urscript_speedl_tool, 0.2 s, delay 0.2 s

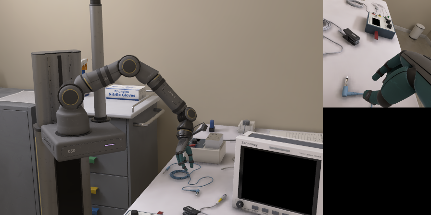R 99 643 1613, 32 92 -23, -66 5 -75, 13, tips 12 22 104, 13 57 105, 5 37 62. Camera 739, 0 24 97, 100 1 0

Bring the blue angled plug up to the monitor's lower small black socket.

speedl(in_tool([0.000, 0.000, 0.000, 0.00, 0.01, 0.04]), a=5)
rq_move(215)
set_thumb([0.000, 0.000, 0.000])
set_index([0.000, 0.000, 0.000])
set_middle([0.000, 0.000, 0.000])
